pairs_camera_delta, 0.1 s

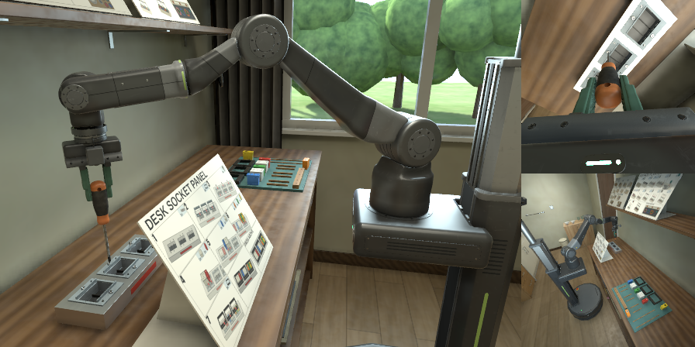R -359 44 861, 0 95 32, 87 -16 46, 31. Base. Camera 541, 0 -95 -32

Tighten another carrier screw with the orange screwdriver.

position x=+1 y=+3 z=+1 rotation rx=-0.4 ry=-15.7 rz=-5.0 grip=-9 | base forward=+0 left=+0 turn_left=+0.0
